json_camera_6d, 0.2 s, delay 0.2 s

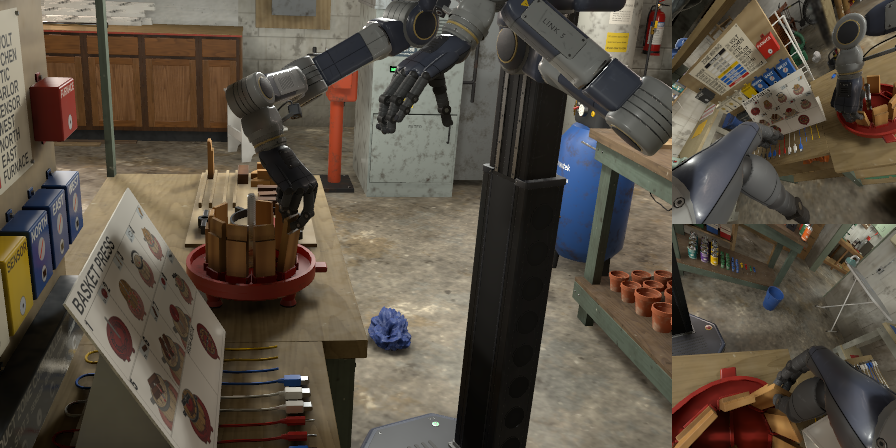R -80 -8 1359, -13 89 43, 81 35 -48, 5, tips 15 35 124, 24 54 126, 7 56 125, -10 43 56, -22 42 51. L 126 -161 1166, -4 94 34, 90 -11 42, 96, tips 15 12 123, 21 -106 124, 4 -106 125, -13 -107 122, -28 -104 102. Base. Camera 621, 4 -94 -34
{"right": {"position": [-0.080, -0.008, 1.359], "rotation": [0.576, -0.282, 0.767, 0.806, 0.350, -0.476], "gripper": 0.005, "thumb": [0.015, 0.035, 0.124], "index": [0.024, 0.054, 0.126], "middle": [0.007, 0.056, 0.125], "ring": [-0.010, 0.043, 0.056], "little": [-0.022, 0.042, 0.051]}, "left": {"position": [0.126, -0.161, 1.166], "rotation": [-0.428, -0.324, 0.843, 0.903, -0.110, 0.416], "gripper": 0.096, "thumb": [0.015, 0.012, 0.123], "index": [0.021, -0.106, 0.124], "middle": [0.004, -0.106, 0.125], "ring": [-0.013, -0.107, 0.122], "little": [-0.028, -0.104, 0.102]}, "base": [0.000, 0.000, 0.000]}

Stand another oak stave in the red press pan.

{"right": {"position": [-0.086, -0.007, 1.367], "rotation": [0.577, -0.262, 0.774, 0.814, 0.268, -0.516], "gripper": 0.000, "thumb": [0.017, 0.050, 0.119], "index": [0.022, 0.046, 0.122], "middle": [0.006, 0.048, 0.121], "ring": [-0.010, 0.042, 0.056], "little": [-0.021, 0.041, 0.051]}, "left": {"position": [0.126, -0.161, 1.165], "rotation": [-0.429, -0.323, 0.844, 0.903, -0.110, 0.416], "gripper": 0.096, "thumb": [0.015, 0.012, 0.123], "index": [0.021, -0.106, 0.124], "middle": [0.004, -0.106, 0.125], "ring": [-0.013, -0.107, 0.122], "little": [-0.028, -0.104, 0.102]}, "base": [0.000, 0.000, 0.000]}
